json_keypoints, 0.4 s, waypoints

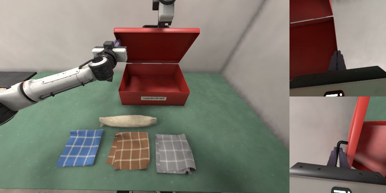R 726 -72 1162, 74 -1 -67, -67 1 -74, 12. L 706 137 1101, 100 -2 0, 2 100 0, 3. Base. Head 0 46. Camera 151 0 1278, 70 0 -72, 0 -100 0
{"right": {"points": [637.1, -70.8, 1242.2, 737.0, -72.3, 1173.8, 715.6, -72.0, 1150.1]}, "left": {"points": [585.9, 139.3, 1100.9, 706.0, 148.8, 1100.5, 705.7, 125.9, 1100.5]}, "base": [0.0, 0.0, 0.000], "head": [0.002, 0.799]}

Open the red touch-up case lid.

{"right": {"points": [636.9, -71.5, 1241.8, 741.9, -72.9, 1179.3, 710.6, -72.7, 1144.3]}, "left": {"points": [586.0, 137.9, 1101.0, 706.2, 148.2, 1100.6, 705.8, 123.8, 1100.6]}, "base": [-0.1, 0.0, 0.000], "head": [0.003, 0.801]}
